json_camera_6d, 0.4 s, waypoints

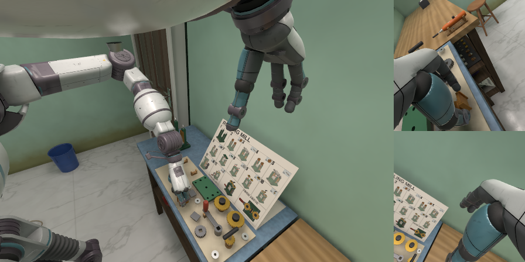R 123 -39 339, 1 83 55, 83 -32 45, 119, tips 21 -14 152, 30 130 154, 6 130 155. L -75 292 770, 1 83 55, -48 -48 74, 25, tips 21 -26 153, 22 -90 155, 9 -54 92. Camera 721, -1 -83 -56
{"right": {"position": [0.123, -0.039, 0.339], "rotation": [-0.554, -0.456, 0.697, 0.832, -0.317, 0.455], "gripper": 0.119, "thumb": [0.021, -0.014, 0.152], "index": [0.030, 0.130, 0.154], "middle": [0.006, 0.130, 0.155]}, "left": {"position": [-0.075, 0.292, 0.770], "rotation": [-0.879, 0.270, -0.392, -0.476, -0.482, 0.736], "gripper": 0.025, "thumb": [0.021, -0.026, 0.153], "index": [0.022, -0.090, 0.155], "middle": [0.009, -0.054, 0.092]}}

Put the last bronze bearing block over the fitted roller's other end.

{"right": {"position": [0.123, -0.038, 0.338], "rotation": [-0.553, -0.458, 0.695, 0.833, -0.314, 0.456], "gripper": 0.119, "thumb": [0.021, -0.014, 0.152], "index": [0.030, 0.130, 0.154], "middle": [0.006, 0.130, 0.155]}, "left": {"position": [-0.075, 0.291, 0.769], "rotation": [-0.879, 0.271, -0.391, -0.476, -0.481, 0.736], "gripper": 0.021, "thumb": [0.021, -0.030, 0.153], "index": [0.022, -0.086, 0.155], "middle": [0.009, -0.055, 0.092]}}
